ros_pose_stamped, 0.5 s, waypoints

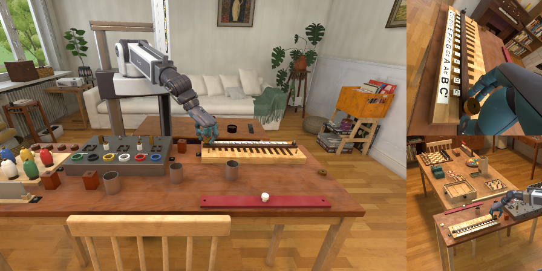R 622 214 67, -1 -1 -100, 74 68 -2, 34, tips 15 23 122, 24 72 123, 6 73 123, -8 31 79, -18 32 70. Base. Camera 1284 -46 426, -84 31 -44, 34 94 2
pose: {position: {x: 0.6220, y: 0.2137, z: 0.0666}, orientation: {x: -0.403, y: -0.915, z: 0.008, w: 0.003}}
gripper: {position: 0.0344}
thumb: {thumb_x: 0.0152, thumb_y: 0.0229, thumb_z: 0.1220}
index: {index_x: 0.0239, index_y: 0.0721, index_z: 0.1231}
middle: {middle_x: 0.0059, middle_y: 0.0726, middle_z: 0.1227}
ring: {ring_x: -0.0084, ring_y: 0.0312, ring_z: 0.0785}
little: {little_x: -0.0177, little_y: 0.0323, little_z: 0.0701}
base: {forward: 0.0000, left: 0.0000, turn_left: 0.000}

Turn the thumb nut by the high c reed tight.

pose: {position: {x: 0.6237, y: 0.2125, z: 0.0679}, orientation: {x: 0.114, y: -0.993, z: 0.000, w: -0.002}}
gripper: {position: 0.0335}
thumb: {thumb_x: 0.0152, thumb_y: 0.0240, thumb_z: 0.1220}
index: {index_x: 0.0239, index_y: 0.0701, index_z: 0.1231}
middle: {middle_x: 0.0059, middle_y: 0.0715, middle_z: 0.1227}
ring: {ring_x: -0.0083, ring_y: 0.0311, ring_z: 0.0773}
little: {little_x: -0.0176, little_y: 0.0327, little_z: 0.0710}
base: {forward: -0.0002, left: -0.0001, turn_left: 0.000}
